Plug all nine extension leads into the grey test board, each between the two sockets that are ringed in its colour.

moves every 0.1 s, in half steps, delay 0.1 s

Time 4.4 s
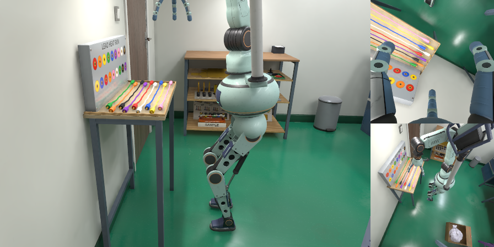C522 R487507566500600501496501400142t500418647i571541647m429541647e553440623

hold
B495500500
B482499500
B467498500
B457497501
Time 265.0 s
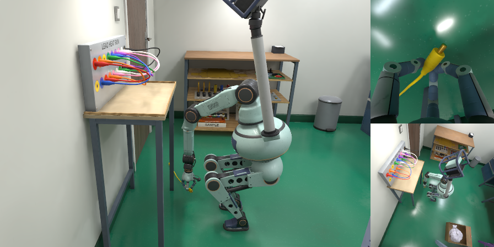C522 R510796680500600500410500457009t500477645i505507639m496505639e516647668

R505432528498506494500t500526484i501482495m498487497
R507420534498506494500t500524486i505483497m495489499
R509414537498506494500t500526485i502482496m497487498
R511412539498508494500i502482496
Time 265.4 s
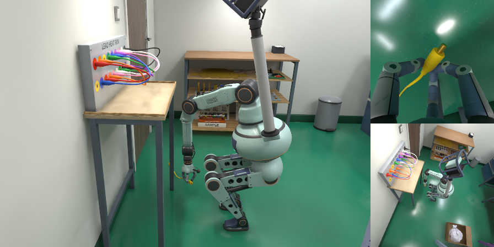C522 R510782687503600498408502460009t500477645i505507639m496505639e512633674

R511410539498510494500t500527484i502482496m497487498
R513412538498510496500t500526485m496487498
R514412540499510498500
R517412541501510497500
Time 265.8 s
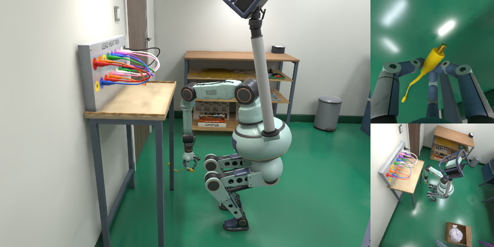C522 R512762695506600497406504467010t500477645i505506640m495505639e511614681

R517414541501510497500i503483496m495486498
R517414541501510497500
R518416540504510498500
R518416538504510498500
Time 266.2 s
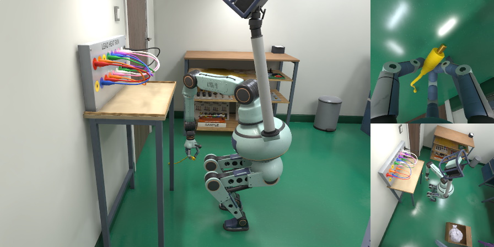C522 R516743705507600497404506474010t500477645i505506640m495504639e515595687

R516416534502510499500
R517416530500508500500t500527484m498487497
R517418526500508500500
R515420522499506498500
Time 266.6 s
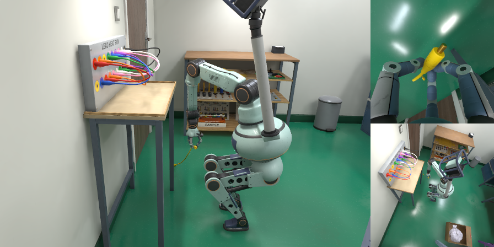C522 R519725712506600498402506481011t500477645i507506640m492504641e520578689

R516424517499504498500
R517424515500504500500m500487496
R517426510499504498500
R516428508499504498500
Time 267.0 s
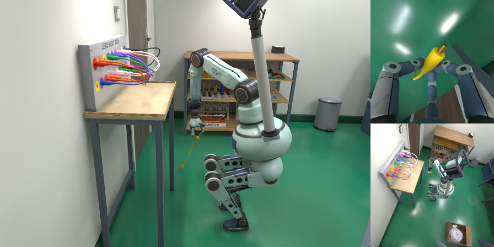C522 R523707716506600498401506485011t500477645i507506640m492504641e526563687

R516432507499504498500
R519436503
R518438501499502498500
R517440500
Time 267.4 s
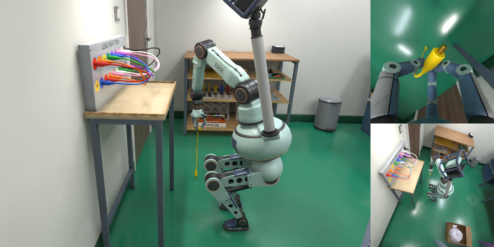C522 R527692718507600497401507487012t500477645i507506640m492504641e531550683

R516444498499502498500
R516448496i502483496
R517450495499500498500
R517454495499500498500
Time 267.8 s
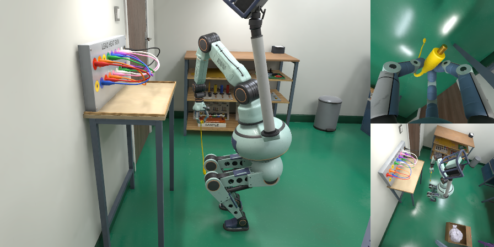C522 R530679717508600496401507489012t500477645i507506640m492504641e537540678

R515460494
R511470495499502498500
R507478497
R504488498499500498500
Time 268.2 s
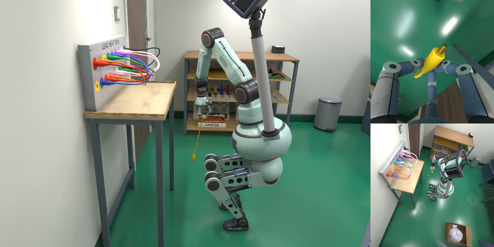C522 R533670716509600496401508489012t500477645i507507641m492504641e540534674

R502496499
hold
Rm501487494
hold
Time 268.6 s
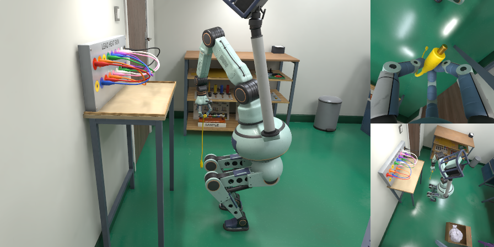C522 R534669716509599495401509489012t500477644i507507641m492504641e541533673

hold
hold
hold
hold
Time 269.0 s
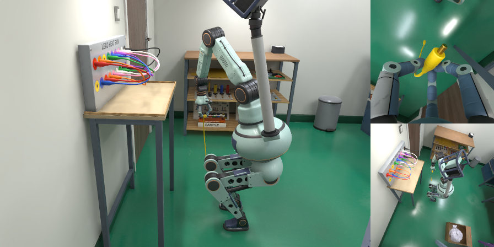C522 R534669716509599495401509489012t500477644i507507641m492504641e541533673

hold
hold
hold
hold
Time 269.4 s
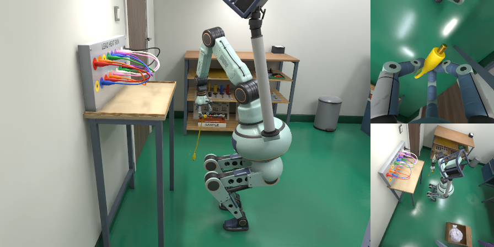C522 R534669716509599495401509489012t500477644i507507641m492504641e541533673

hold
hold
hold
hold
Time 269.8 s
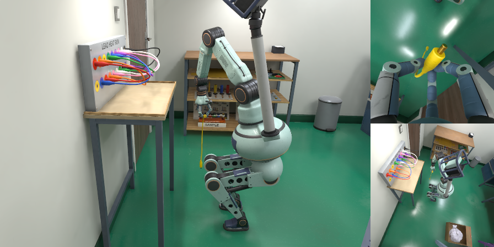C522 R534669716509599495401509489012t500477644i507507641m492504641e541533673

hold
hold
hold
hold
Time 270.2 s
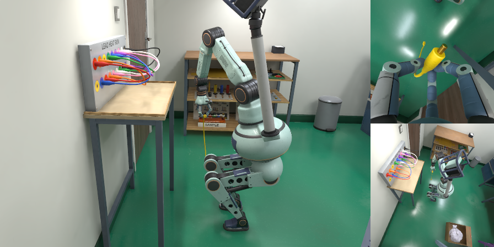C522 R534669716509599495401509489012t500477644i507507641m492504641e541533673

hold
hold
hold
hold
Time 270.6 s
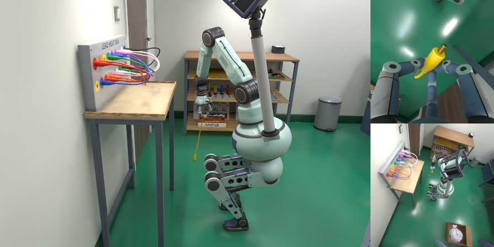C522 R534669716509599495401509489012t500477644i507507641m492504641e541533673

hold
hold
hold
hold
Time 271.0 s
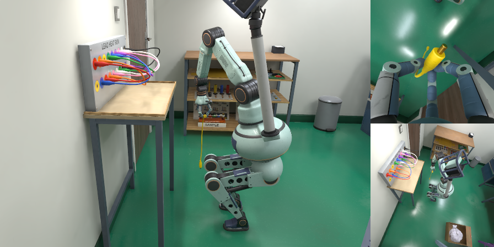C522 R534669716509599495401509489012t500477644i507507641m492504641e541533673

hold
hold
hold
hold
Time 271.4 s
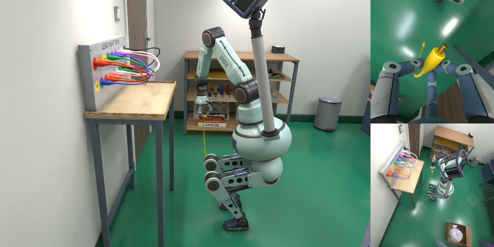C522 R534669716509599495401509489012t500477644i507507641m492504641e541533673

hold
hold
hold
R500496500
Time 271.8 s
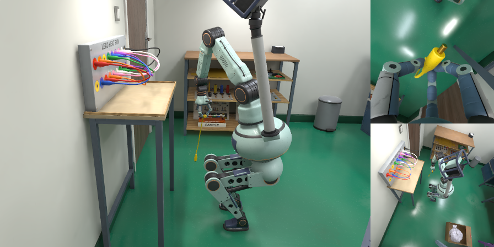C522 R534669716509599495401509489012t500477644i507507641m492504641e541533673

R500490500e501492497
R502482499e503484497
R500472500e506474498
R500464500e507466497
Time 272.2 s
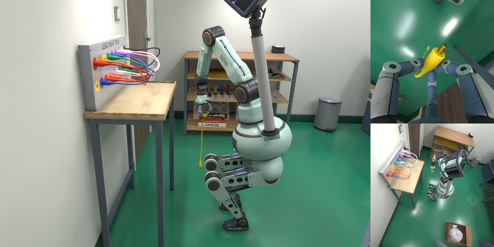C522 R534667716509599495401509489012t500477644i507507641m492504641e541531672

R500454500e509458496
R500448500e513454495
R500446500e513452495
R500450500e512454497
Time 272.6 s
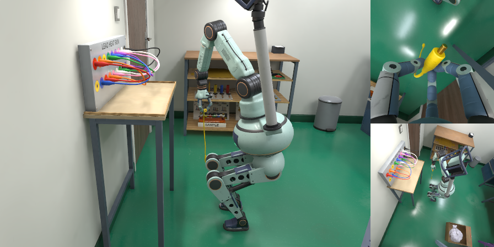C522 R534657716509599495401509489012t500477644i507507641m492504641e543523671

R500456500e510456503
R500460500e509458505
R500460500e508458503
R500462500e506460504
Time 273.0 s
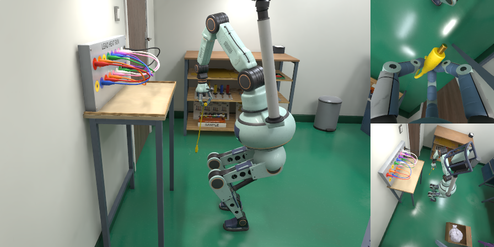C522 R534647716509599495401509489012t500477644i507507641m492504641e546513672

R498460501e508458503
R498456501501500502500e507456501
R500460500e505458502
R500458500e505458502
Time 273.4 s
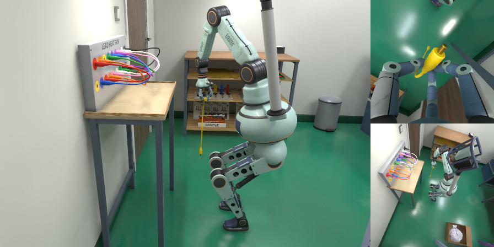C522 R534638716509599495401508489012t500477644i507507641m492504641e547504672

R498460501e503460503
R498458501e503460501
R500462500e503462501
R500462500e501462502
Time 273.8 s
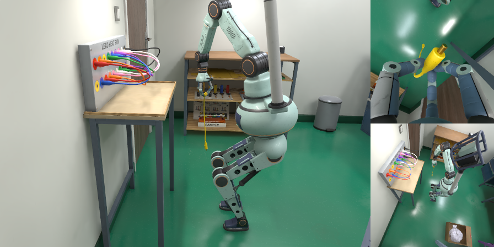C522 R534629716509600496401508489012t500477644i507507641m492504641e548494673

R500462500e501460502
R500460500e501460502
R499456498e502458499
R499456498e502458499
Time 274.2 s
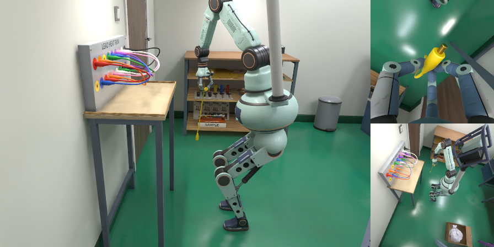C522 R534621716509600496401508489012t500477644i507507641m492504641e549486673

R498458501e501460502
R499458503e501458502
R500460500e500458504
R500458500e500456504
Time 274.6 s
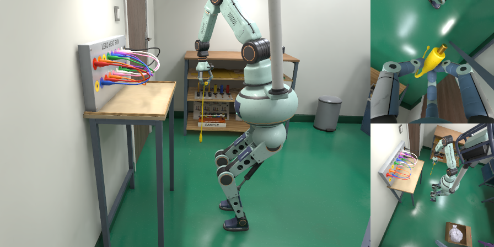C522 R533611716509600496401508489012t500477644i507507641m492504641e549476673

R498458501e500456504
R500464500e497458508
R502472499e495462515
R502482499e495474513
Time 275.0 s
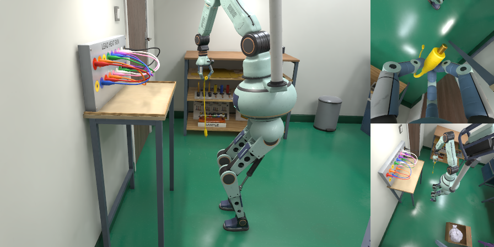C522 R533602716509600496401508489012t500477644i507507641m492504641e549467675

R502492499e498488505
R504498498501500497500
hold
hold
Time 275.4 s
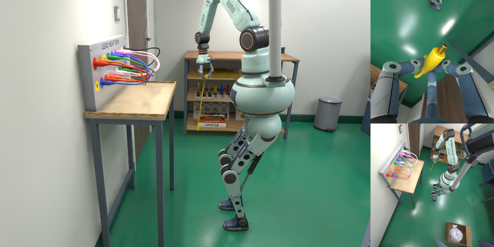C522 R534600716510599496401509489012t500477644i507507641m492504641e548463677

hold
R498498501
hold
hold
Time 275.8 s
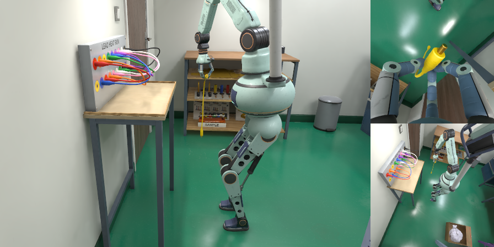C522 R534600716510599496401509489012t500477644i507507641m492504641e548463676

hold
hold
hold
hold
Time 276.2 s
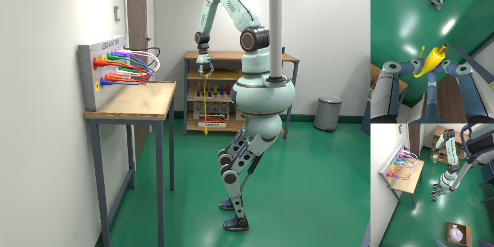C522 R534600716510599496401509489012t500477644i507507641m492504641e548463676

hold
hold
hold
hold
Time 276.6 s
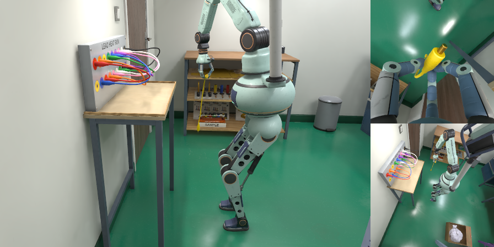C522 R534600716510599496401509489012t500477644i507507641m492504641e548463676

hold
hold
hold
hold
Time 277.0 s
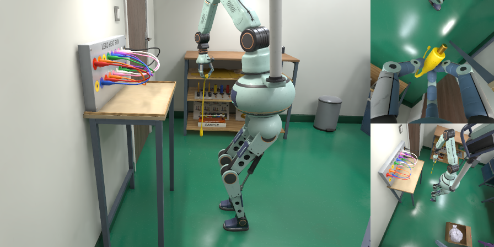C522 R534600716510599496401509489012t500477644i507507641m492504641e548463676

hold
hold
hold
hold
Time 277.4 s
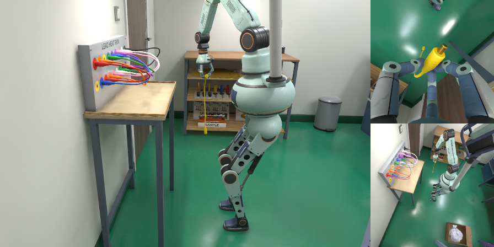C522 R534600716510599496401509489012t500477644i507507641m492504641e548463676

hold
hold
hold
Ri503483496m502487494
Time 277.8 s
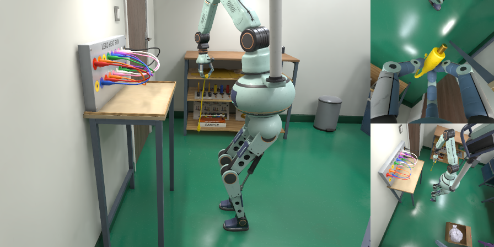C522 R534600716510599496401509489012t500477644i507507641m492504641e548463676

hold
hold
hold
hold
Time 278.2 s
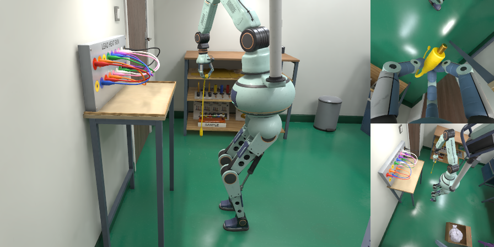C522 R534600716510599496401509489012t500477644i507507640m492504641e548463676

hold
hold
hold
hold
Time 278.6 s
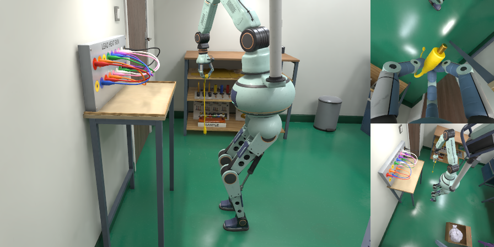C522 R534600716510599496401509489012t500477644i507507640m492504641e548463676

hold
hold
hold
hold
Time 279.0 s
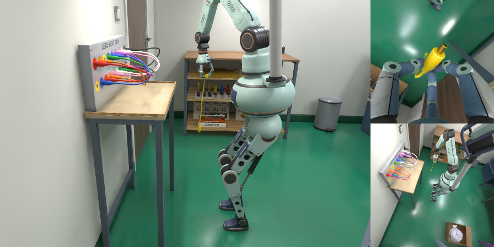C522 R534600716510599496401509489012t500477644i507507640m492504641e548463676

hold
hold
hold
hold
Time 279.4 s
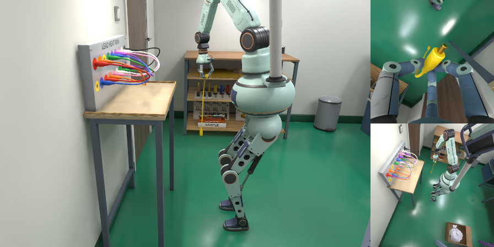C522 R534600716510599496401509489012t500477644i507507640m492504641e548463676

hold
hold
hold
hold
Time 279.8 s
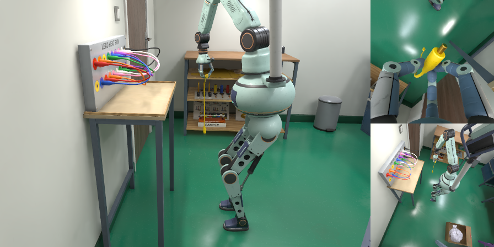C522 R534600716510599496401509489012t500477644i507507640m492504641e548463676

hold
hold
hold
hold
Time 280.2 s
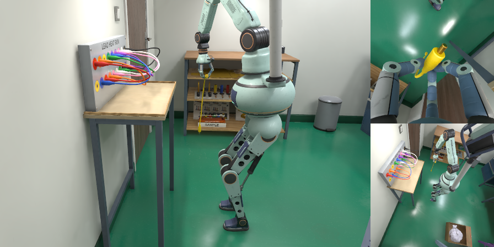C522 R534600716510599496401509489012t500477644i507507640m492504641e548463676

hold
hold
hold
hold
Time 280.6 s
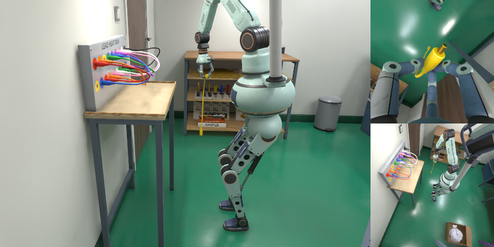C522 R534600716510599496401509489012t500477644i507507640m492504641e548463676

hold
hold
hold
hold
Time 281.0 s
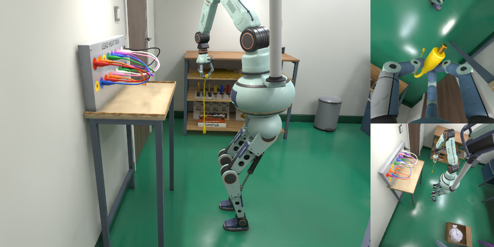C522 R534600716510599496401509489012t500477644i507507640m492504641e548463676

hold
hold
hold
hold
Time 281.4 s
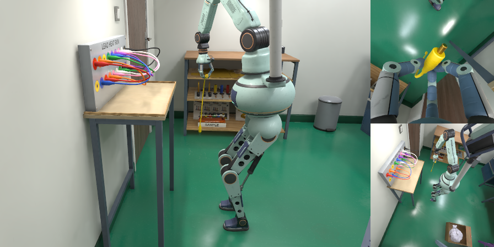C522 R534600716510599496401509489012t500477644i507507640m492504641e548463676

hold
hold
hold
hold
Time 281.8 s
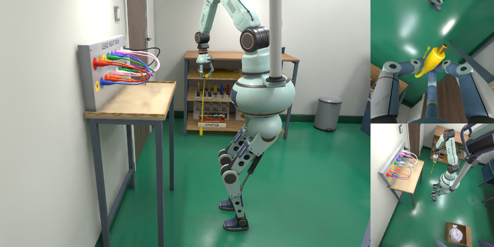C522 R534600716510599496401509489012t500477644i507507640m492504641e548463676

hold
hold
hold
hold
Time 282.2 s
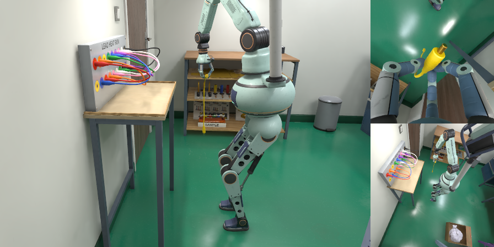C522 R534600716510599496401509489012t500477644i507507640m492504641e548463676

hold
hold
hold
hold
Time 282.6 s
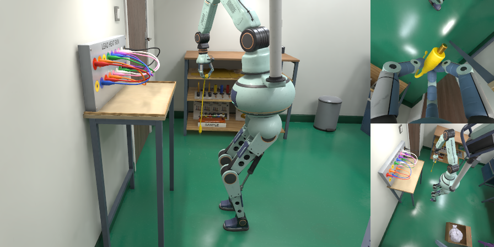C522 R534600716510599496401509489012t500477644i507507640m492504641e548463676

hold
hold
hold
hold
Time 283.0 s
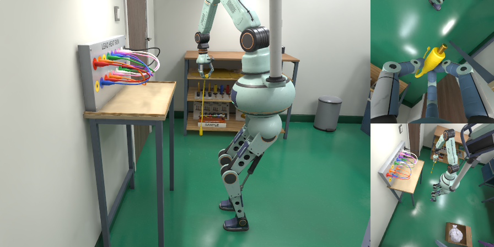C522 R534600716510599496401509489012t500477644i507507640m492504641e548463676

hold
hold
hold
hold
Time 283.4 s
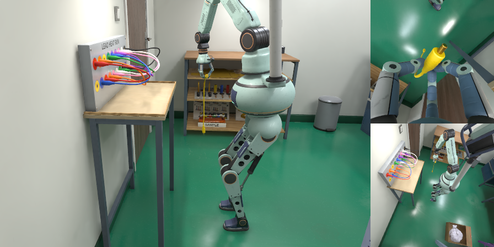C522 R534600716510599496401509489012t500477644i507507640m492504641e548463676

hold
hold
hold
hold
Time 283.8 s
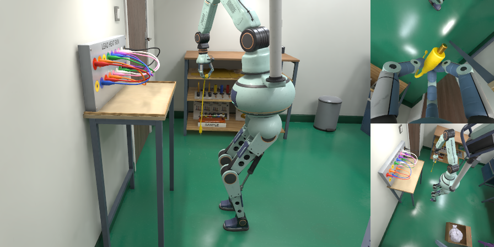C522 R534600716510599496401509489012t500477644i507507640m492504641e548463676

hold
hold
hold
hold
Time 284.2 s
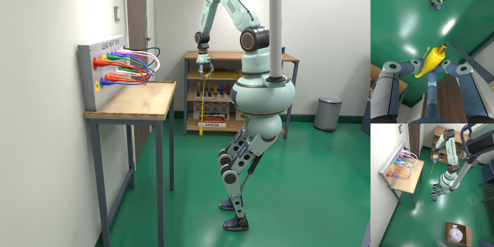C522 R534600716510599496401509489012t500477644i507507640m492504641e548463676

hold
hold
hold
hold
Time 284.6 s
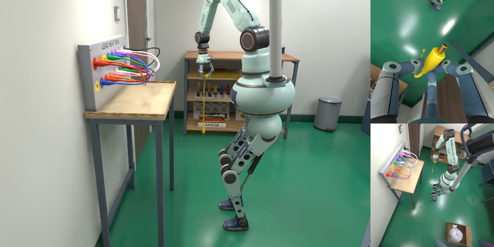C522 R534600716510599496401509489012t500477644i507507640m492504641e548463676

hold
hold
hold
hold
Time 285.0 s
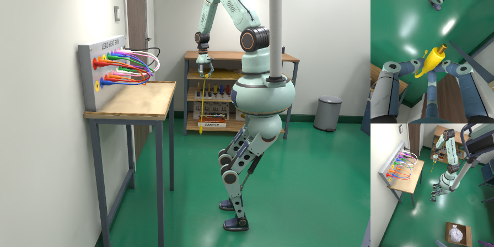C522 R534600716510599496401509489012t500477644i507507640m492504641e548463676

hold
hold
hold
hold
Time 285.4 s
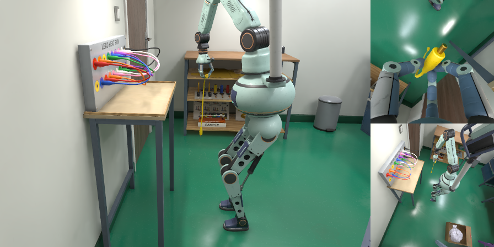C522 R534600716510599496401509489012t500477644i507507640m492504641e548463676

R498490501501500502500
R497480499
R497468499502502504500
R493458499502502506500
